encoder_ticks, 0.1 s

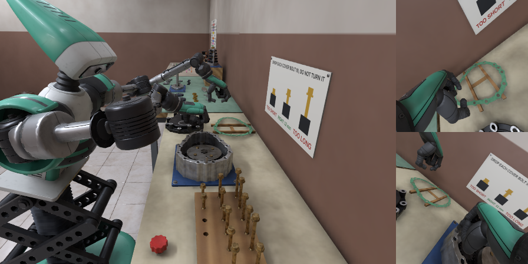R joints 121 19 -94 114 43 -75 92, 533 107 94, 33 17 -93, 91 22 36, 0, tips 21 44 80, 17 48 125, 6 43 74, -10 40 66, -22 39 60. L joints 94 63 -52 94 68 -83 24, 627 346 122, -1 1 -100, -100 0 1, 12, tips 17 -28 106, 17 -67 107, 6 -44 75, -10 -40 66, -21 -39 60. Torso joints 115. Base. Camera 485 -762 429, 4 92 -38, 100 -4 1
3429,2268,974,3348,2541,1194,3098,0,21,44,80,17,48,125,6,43,74,-10,40,66,-22,39,60,3115,2763,1462,3114,2827,1100,2326,12,17,-28,106,17,-67,107,6,-44,75,-10,-40,66,-21,-39,60,115,0,0,2048

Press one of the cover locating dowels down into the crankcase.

3414,2268,959,3348,2540,1201,3099,0,21,44,80,18,44,123,6,43,74,-10,40,66,-22,39,60,3118,2759,1461,3105,2827,1099,2322,12,17,-28,106,17,-66,107,6,-44,74,-10,-40,66,-21,-39,60,114,0,0,2048
